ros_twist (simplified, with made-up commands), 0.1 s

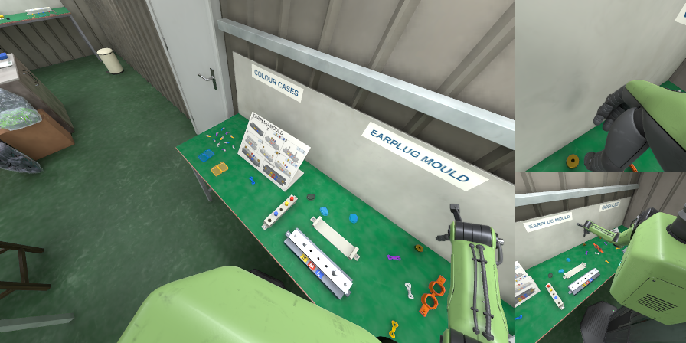R 524 -542 186, 26 -2 -97, 12 -99 5, 40, tips 15 20 124, 24 74 125, 6 74 125, -10 40 66. Base. Camera 117 28 825, 54 23 -81, 39 -92 0

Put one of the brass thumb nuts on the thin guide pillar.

twist: {linear: {x: 0.036, y: -0.028, z: -0.009}, angular: {x: 0.14, y: -0.01, z: -0.20}}
gripper: {position: 0.040}
thumb: {thumb_x: 0.000, thumb_y: 0.000, thumb_z: 0.000}
index: {index_x: 0.000, index_y: 0.000, index_z: 0.000}
middle: {middle_x: 0.000, middle_y: 0.000, middle_z: 0.000}
ring: {ring_x: 0.000, ring_y: 0.000, ring_z: 0.000}
cmd_vel: {linear: {x: 0.000, y: 0.000}, angular: {z: 0.00}}
